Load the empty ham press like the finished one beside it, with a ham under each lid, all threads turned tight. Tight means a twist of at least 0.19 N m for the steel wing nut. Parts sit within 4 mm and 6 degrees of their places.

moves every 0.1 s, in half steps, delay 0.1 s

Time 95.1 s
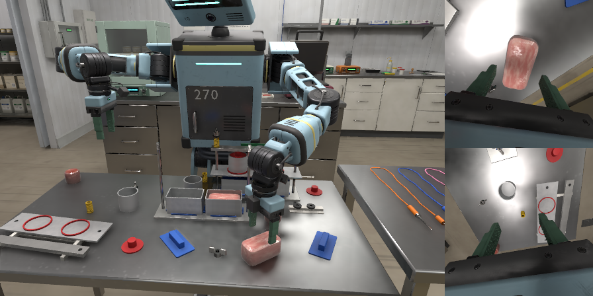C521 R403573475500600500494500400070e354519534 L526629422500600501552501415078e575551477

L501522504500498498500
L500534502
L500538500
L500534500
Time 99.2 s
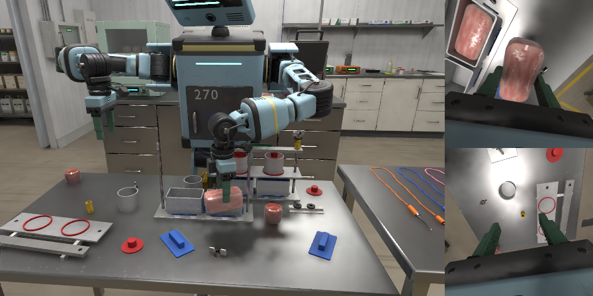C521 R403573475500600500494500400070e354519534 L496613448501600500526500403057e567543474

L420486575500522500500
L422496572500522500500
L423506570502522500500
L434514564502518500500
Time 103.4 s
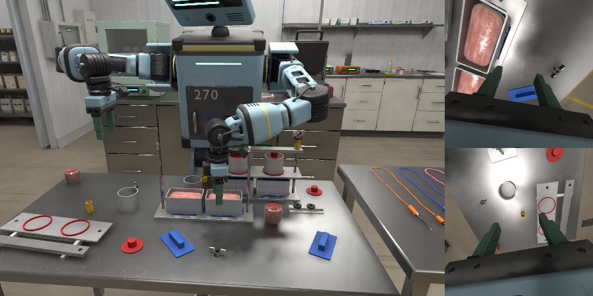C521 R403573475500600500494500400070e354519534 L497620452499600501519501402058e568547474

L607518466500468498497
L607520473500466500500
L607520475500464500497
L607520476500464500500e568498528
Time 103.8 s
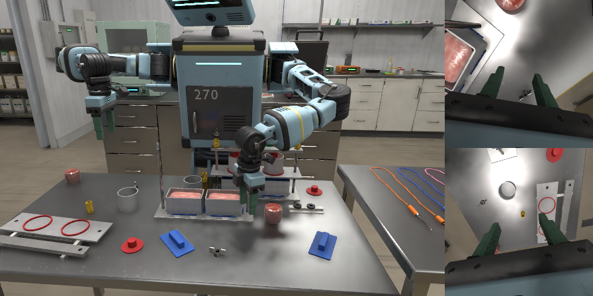C521 R403573475500600500494500400070e354519534 L520623444500600501542501409052e585547479

L608520478500464500497e564496531
L608522480500464500500e558500532
L608522480500462498497
L606526481500464498500
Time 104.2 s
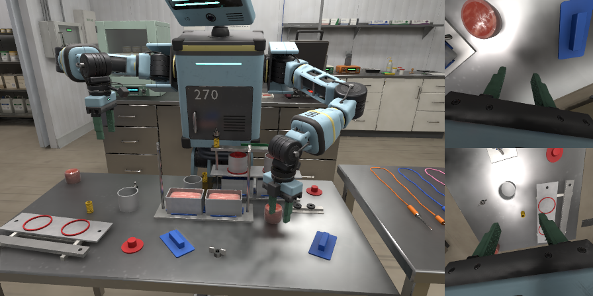C521 R403573475500600500494500400070e354519534 L544628439499600501565501424046e599547486

L600524480500466500496
L588522483500470500500
L572520484500474500500
L553518488500482500500
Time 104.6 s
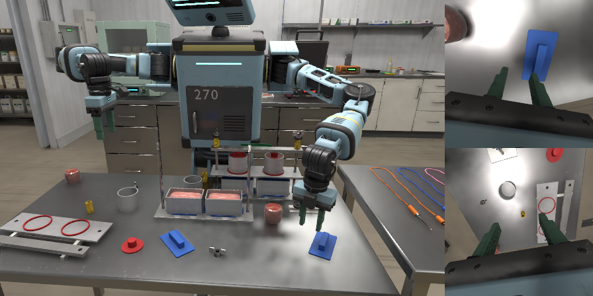C521 R403573475500600500494500400070e354519534 L566633436500600501583501444039e608549492

L535512492500488498500
L518504496
hold
hold
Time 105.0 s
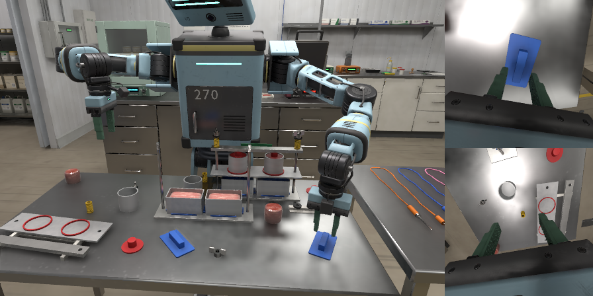C521 R403573475500600500494500400070e354519534 L574636434500600501588500453039e610550494

hold
L500510502498500500500e500498498
L500522502
L500532500
L500538500
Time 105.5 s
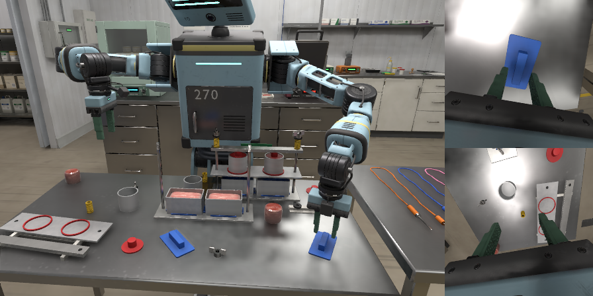C521 R403573475500600500494500400070e354519534 L575638434500600500588500452039e609550494

L500534500
L500524500
hold
hold
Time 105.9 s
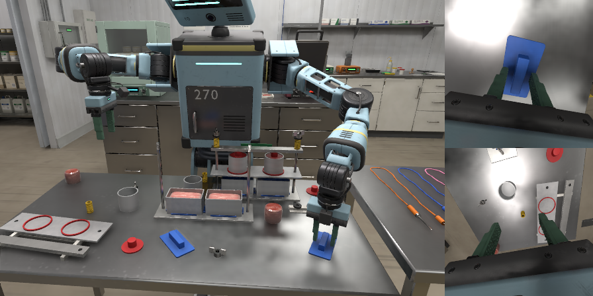C521 R403573475500600500494500400070e354519534 L575645434500600500588500452039e607554493

hold
L500500500500500500461
hold
hold
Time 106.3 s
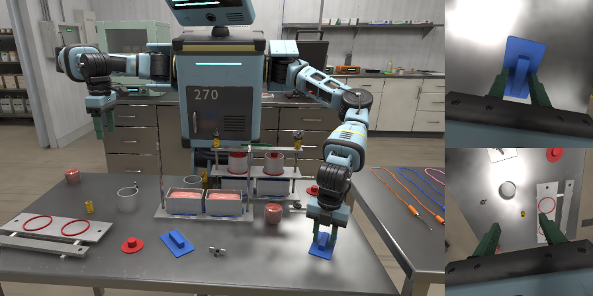C521 R403573475500600500494500400070e354519534 L575645434500600500588500452029e607554493

hold
hold
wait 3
L498478500
L496454501500502500500
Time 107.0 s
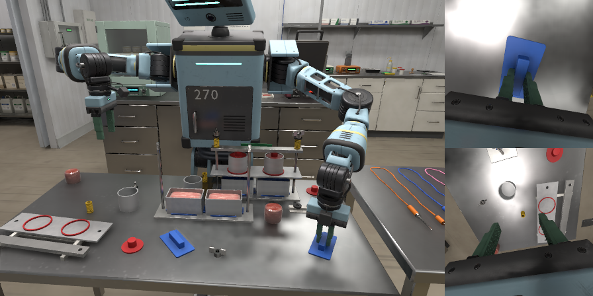C521 R403573475500600500494500400070e354519534 L575645434500600500588500452017e607554493

L486446501500506500500
L471452506500510500500
L446458508500518500500e493478487
L426464510500526500500e481482478
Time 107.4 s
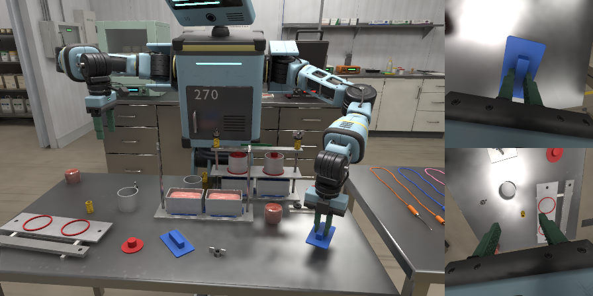C521 R403573475500600500494500400070e354519534 L571635435500600500586500449017e610550494

L407468516502532500500e470490474
L398470518502534500500e461494470
L393468517500536500500e454492467
L394472519500536500500e450494466
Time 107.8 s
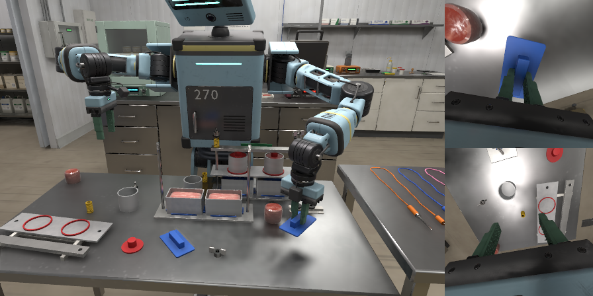C521 R403573475500600500494500400070e354519534 L549627438500600500570500428017e601546486

L394474521500536502500e444494467
L394476521500536502500e438496469
L393478524500536500500e432496468
L393484527500536500500e428500471
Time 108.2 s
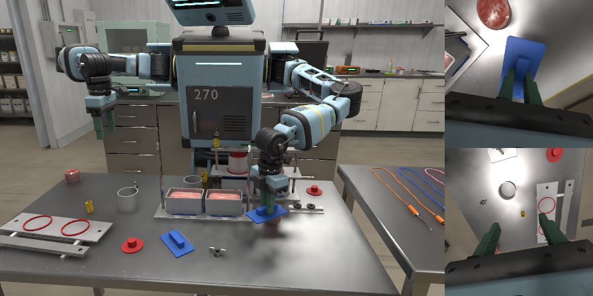C521 R403573475500600500494500400070e354519534 L528622442499600500550500414017e591545481

L392482530500534500500e425498473
L395480533500532500500e423496478
L399486543500528500500e423500484
L400490548500526502500e424502488
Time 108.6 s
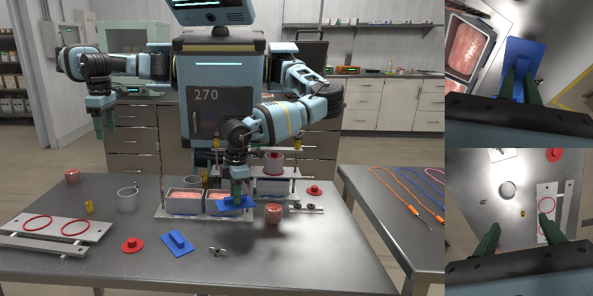C521 R403573475500600500494500400070e354519534 L505618449500600500526500404017e574545475

L404494556500524502500e423502492
L409502563500522500500
L412506566500520500500
L419516569500518500500
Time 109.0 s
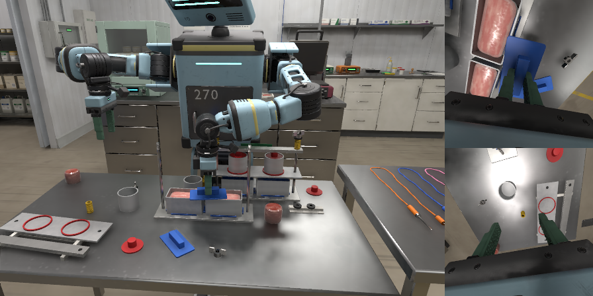C521 R403573475500600500494500400070e354519534 L484617460500600500508500400017e558546473

L432522562500514500500
L444522553500510502500
L460518540500508502500
L473514524500506500500
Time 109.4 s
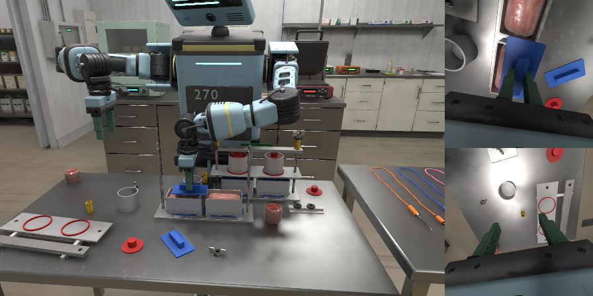C521 R403573475500600500494500400070e354519534 L468621474500600501497501400017e543550476

L487508513
hold
hold
hold
